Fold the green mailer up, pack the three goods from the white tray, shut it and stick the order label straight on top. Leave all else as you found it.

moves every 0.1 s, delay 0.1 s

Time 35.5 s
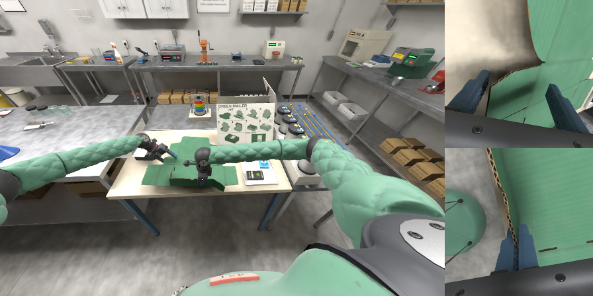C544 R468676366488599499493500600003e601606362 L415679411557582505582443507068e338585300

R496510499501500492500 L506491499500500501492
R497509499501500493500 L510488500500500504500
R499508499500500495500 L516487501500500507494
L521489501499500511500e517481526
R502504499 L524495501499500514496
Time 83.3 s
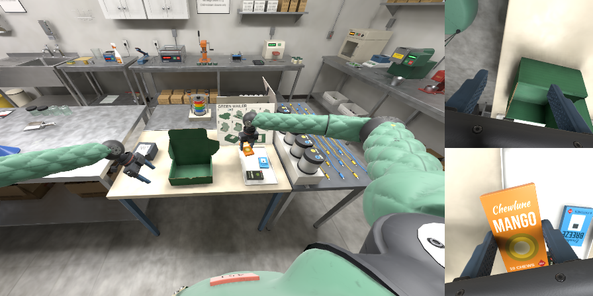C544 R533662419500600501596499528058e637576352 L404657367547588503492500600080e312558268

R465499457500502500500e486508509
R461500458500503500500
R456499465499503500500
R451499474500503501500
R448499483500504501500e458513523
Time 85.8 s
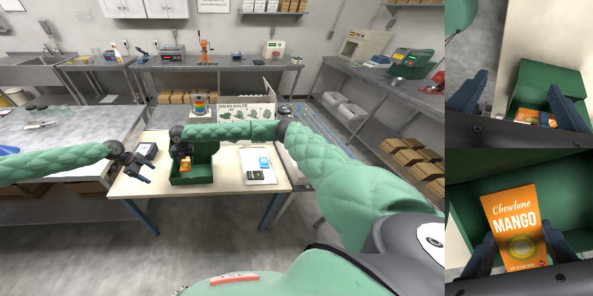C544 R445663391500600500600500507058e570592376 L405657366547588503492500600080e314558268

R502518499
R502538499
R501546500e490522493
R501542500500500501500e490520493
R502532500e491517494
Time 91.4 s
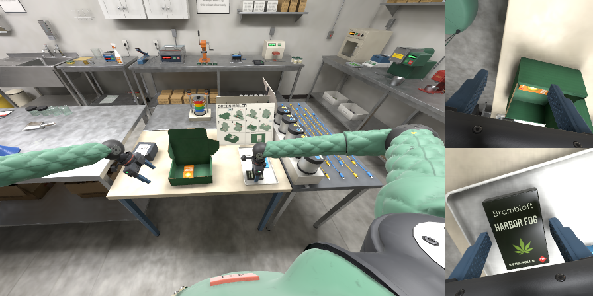C544 R547687387500600500499500600078e650576340 L404657367547588503492500600080e312558269

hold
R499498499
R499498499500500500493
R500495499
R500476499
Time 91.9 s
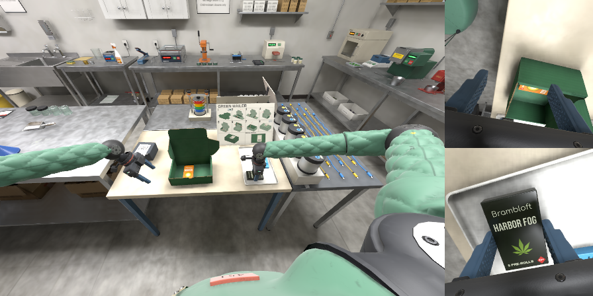C544 R546687386500600500499500600059e650576340 L404657367547588503492500600080e312558269

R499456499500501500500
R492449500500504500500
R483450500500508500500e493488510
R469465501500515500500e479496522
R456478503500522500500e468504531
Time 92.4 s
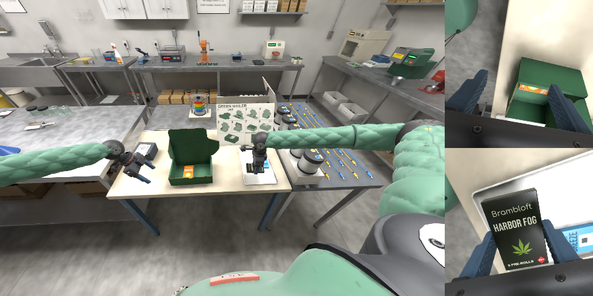C544 R543667387500600500506500600060e653570339 L404657367547588503492500600080e312558269

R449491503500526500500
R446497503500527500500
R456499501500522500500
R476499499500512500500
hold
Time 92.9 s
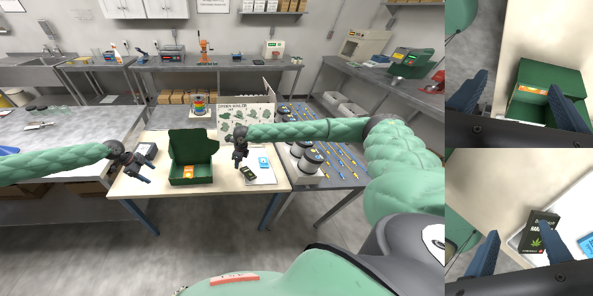C544 R518662388501600500548500588052e636575353 L404657367547588503492500600080e313558268

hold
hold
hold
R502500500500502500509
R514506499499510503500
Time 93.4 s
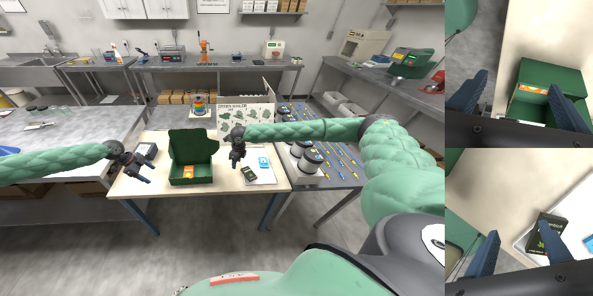C544 R517662389500600500550500586052e634575355 L404657367547588503492500600080e312558269

R528512499499518505518
R536514498498521506500
R537514498498522507508
R536515499498523507500
R532514500499521506500
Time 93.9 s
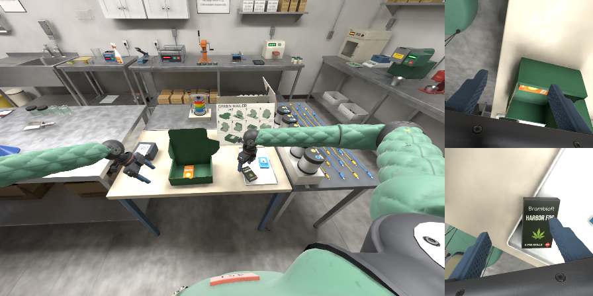C544 R530668388491600498574508566078e648576343 L404657367547588503492500600080e312558268

R521509500499513504500
R506501500500504501500e499499501
L499499499
hold
R499500498500500500500
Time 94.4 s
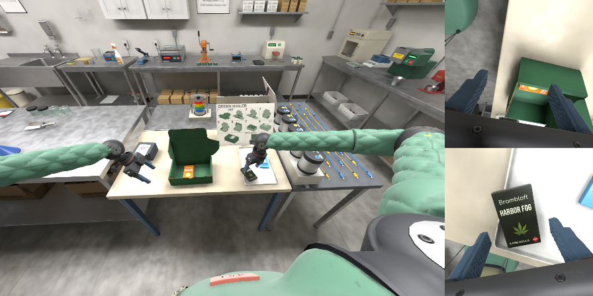C544 R539672389485599499586513550078e654575336 L404657367547588503492500600080e312558269

R498510498
R496520498
R495522498
R496519499
R497514499
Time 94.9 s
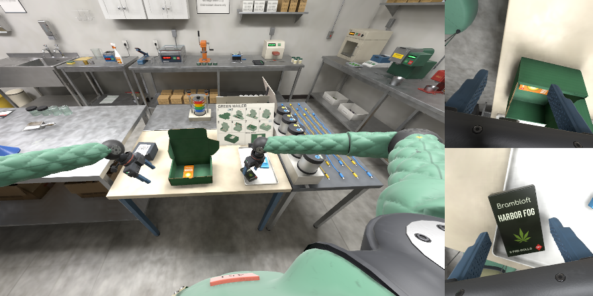C544 R538679388485599499586513550078e652579337 L404657367547588503492500600080e312558269

R498509499
R499504499
R500501499
hold
R500499499500500500469
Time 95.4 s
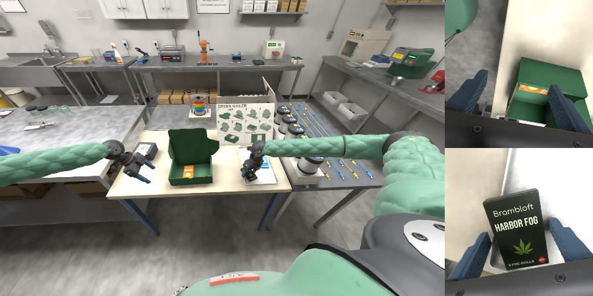C544 R537685388485599499586513550078e651581338 L404657367547588503492500600080e312558268

hold
hold
hold
hold
hold
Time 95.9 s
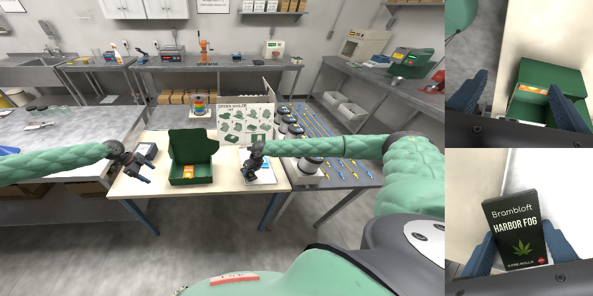C544 R537685388485599499586513550059e650582338 L404657367547588503492500600080e312558269

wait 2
R500494499500501499500
R501475499500503496500
R500456499500505493500e495485510
R492449499500506491500
R482451500500508491500
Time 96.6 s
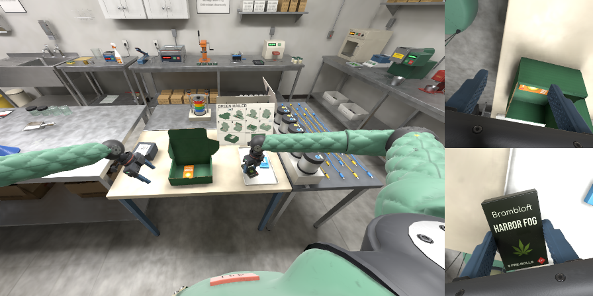C544 R537672388492600500589507545059e651578338 L404657367547588503492500600080e312558268

R467469501500508494500
R453484502500508497500
R446495502499508498500e452512537
R445498502500507500500e451512534
R445499502501507500500e450514531
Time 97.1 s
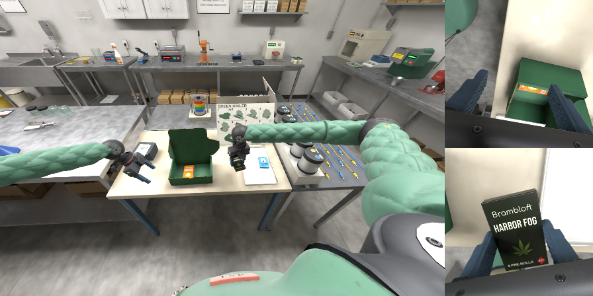C544 R515661390501600499595500531059e636578352 L404657367547588503492500600080e313558268

R446500500500507500500e449516528
R448499501500507501500e449513525
R448500502501507501500
R448500502501507500500
R446500502500507500500
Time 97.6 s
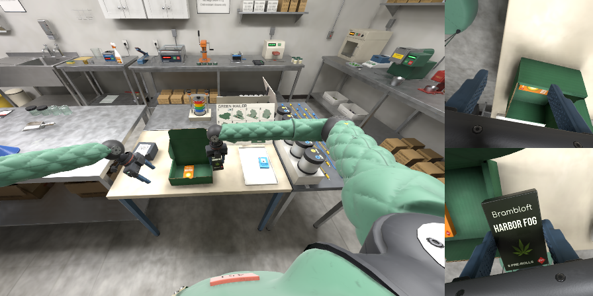C544 R486662391500600500598500518059e611584366 L405657366547588503492500600080e313558268

R446500502500507501500e445510517
R451500502501507501500
R472498501
R491498499
R502498499500501501500
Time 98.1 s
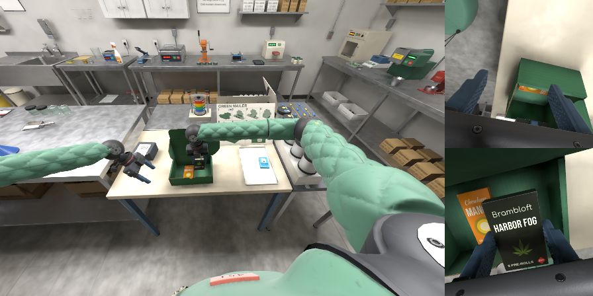C544 R464663392500600500600500508059e588589373 L405657366547588503492500600080e314558268

hold
R502499499500500500500
hold
hold
R501499500
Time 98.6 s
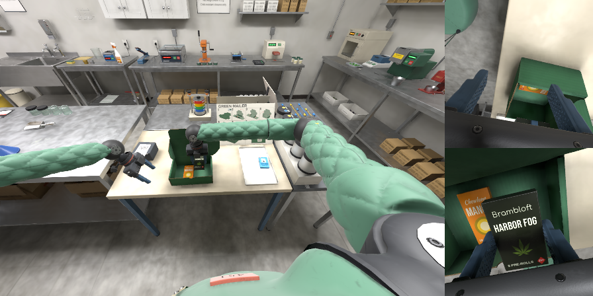C544 R463663392500600500600500507059e587589374 L405657366547588503492500600080e313558268

R502499501
hold
hold
hold
hold
R501518499
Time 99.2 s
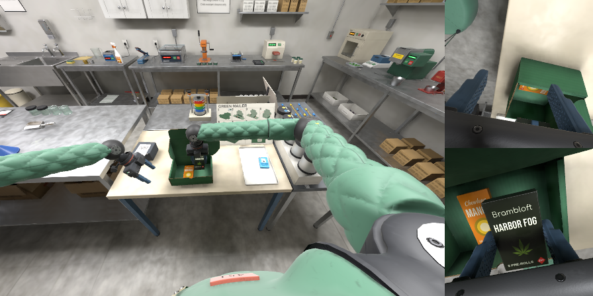C544 R464663393500600500600500507059e588589374 L405657366547588503492500600080e313558268

R501537498
R502546498
R502543499e489520495
R501532499
R501519499
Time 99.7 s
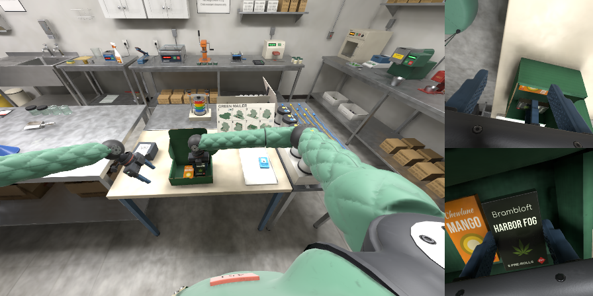C544 R464681392500600500600500507059e586598371 L405657366547588503492500600080e313558268

R502509499
R501502499500500500510
R501499499
hold
hold
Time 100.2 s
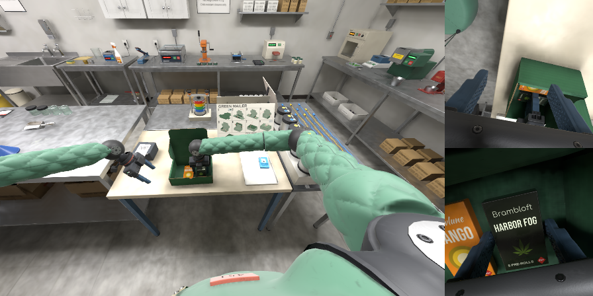C544 R464687392500600500600500507069e585600370 L405657366547588503492500600080e313558268

R501498499
R501497499
R501493499
R501475499
R501455500e501482507
R504446500e503476508
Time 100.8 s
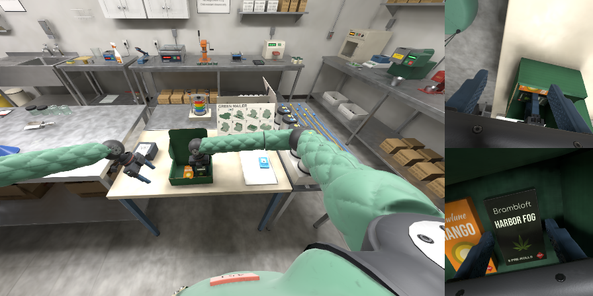C544 R464682392500600500600500507069e586599371 L405657366547588503492500600080e313558268

R508448500e507478506
R524461502e520483500
R542478503500501500500e534489493
R551491504500502500500e540491489
R555498505499502500500e541493486
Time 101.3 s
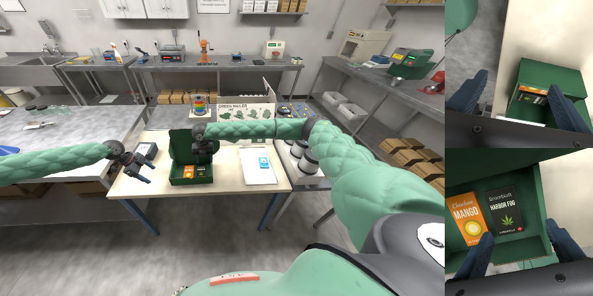C544 R474661393500600500600500507069e598587371 L405657366547588503492500600080e314558268

R554501505499502500500e540495484
R554501505500502500500e539495482
R553501505e538494481
R552501506500501500500e536494480
R552503507500502500500e533494480
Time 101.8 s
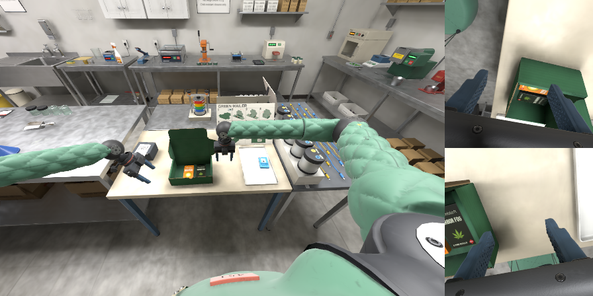C544 R502661396500600500600500504069e622582361 L404657366547588503492500600080e313558268

R554505509500502500500e532494479
R551507511500502500500e527495481
R551508513e523496482
R551510514500502499500e522496482
R550510514e520496483
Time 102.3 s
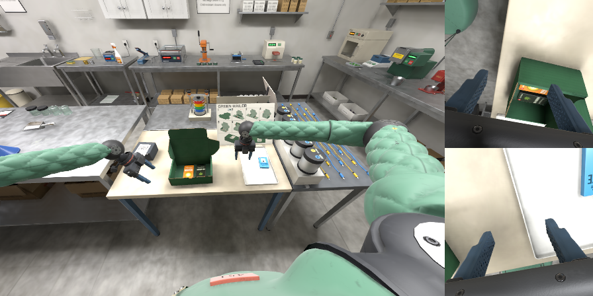C544 R530664402500600500600500500069e641578348 L404657367547588503492500600080e312558268

R551510515500502500500e518496484
R549510515
R549510514500501500500
R546510513500501500500
R528505508
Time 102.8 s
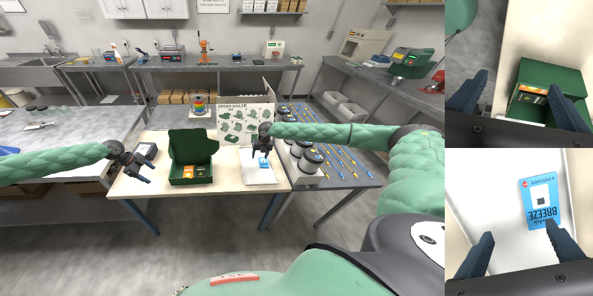C544 R558671411500600499600500498069e653575337 L404657367547588503492500600080e312558268

R509500502501501499500
hold
hold
R500498499500500500500
hold
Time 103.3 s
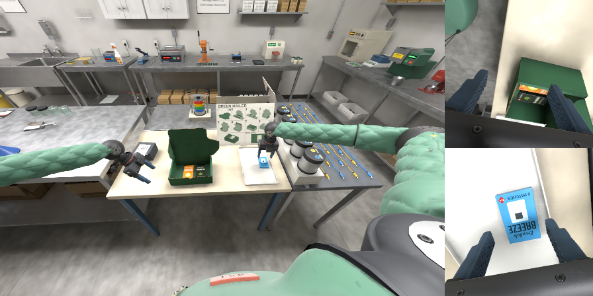C544 R565673413500600500600500496069e655574334 L404657367547588503492500600080e312558268

R500506496
R499519492
R499525492e491511507
R499523495e490508509
R498517498e490510508
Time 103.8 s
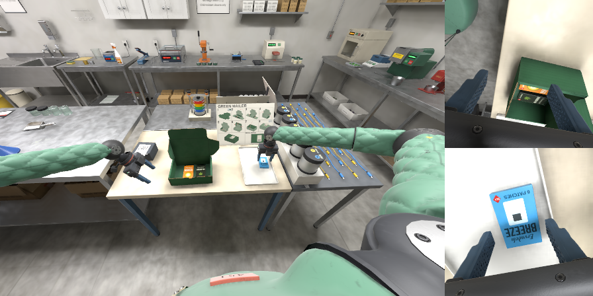C544 R565680411500600500600500496069e654577335 L404657367547588503492500600080e312558269

R499512499e491509507
R500506499
R500503499
hold
hold
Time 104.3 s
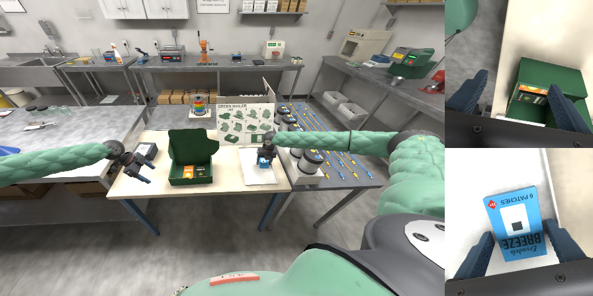C544 R565687411500600500600500496069e653579336 L404657367547588503492500600080e312558268

R499498499500500500477
hold
hold
hold
hold
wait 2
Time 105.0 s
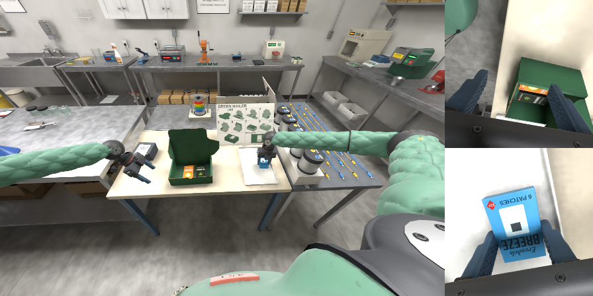C544 R565687411500600500600500496056e653579336 L404657367547588503492500600080e312558268

hold
R500495499
R500476499
R499457498
R493448497
R485451494
R472464491e489495514
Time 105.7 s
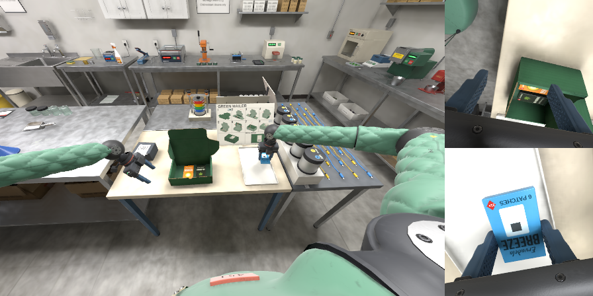C544 R563672410500600500600500496056e656574334 L404657367547588503492500600080e312558268

R459477489500499500500e480502522
R452488488500498500500e474509526
R451496486500498500500e471511527
R450499485500498500500
R450499484500498500500
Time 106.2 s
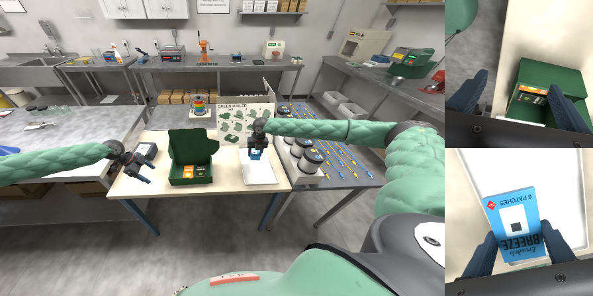C544 R543661405500600500600500498056e648574342 L404657367547588503492500600080e312558268

R450499486500498500500
R451499487e463512527
R449499488500498500500e460510528
R449499489
R449499490500498501500
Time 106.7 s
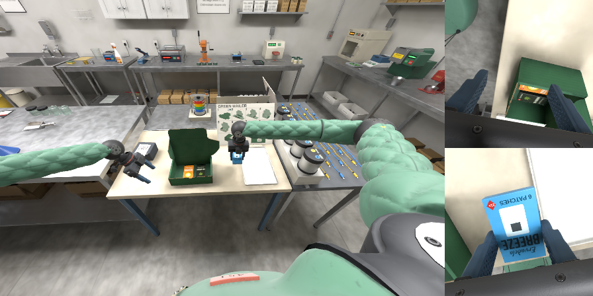C544 R516662398500600500600500502056e632580355 L404657367547588503492500600080e312558268

R450499491
R450499492500498500500e454512522
R449499492e451509522
R451499492501499500500e452509519
R450499492501498501500e451510517
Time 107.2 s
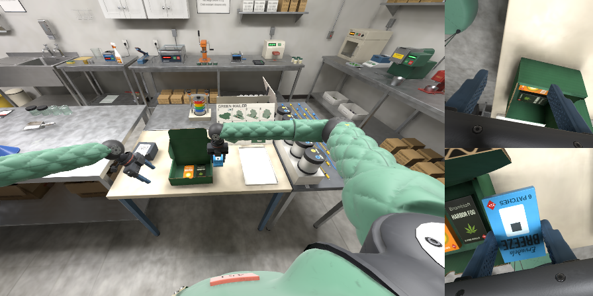C544 R488662394500600499600500505056e610586367 L405657366547588503492500600080e313558268

R451499492500498501500e450510515
R454499493
R473499495500499500500
R491499497
hold
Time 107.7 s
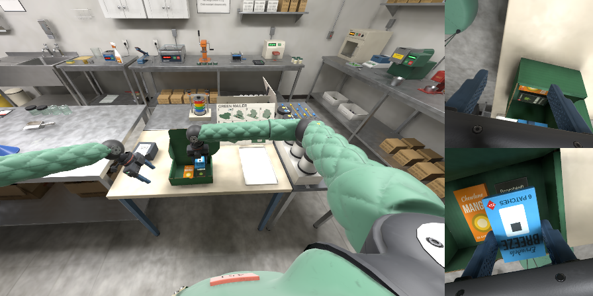C544 R464662390500600499600500507056e589589373 L405657366547588503492500600080e314558268

hold
hold
hold
R501516500
R501533499
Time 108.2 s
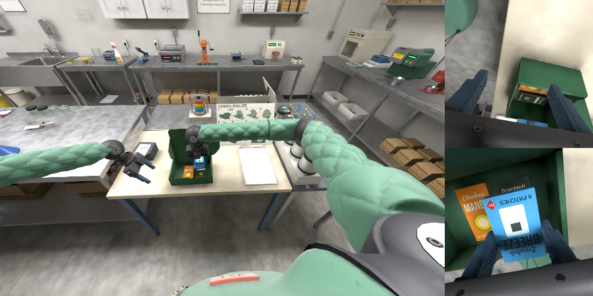C544 R464662390500600500600500508056e588589373 L405657366547588503492500600080e313558268

R501539499e491520495
R502537499e491517496
R502526499
R501515499
R501506499
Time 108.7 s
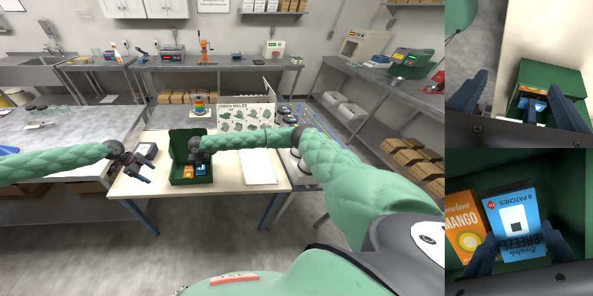C544 R464681390500600499600500508056e586598371 L405657366547588503492500600080e313558268

R501501499501500500511
R501499499
hold
hold
hold
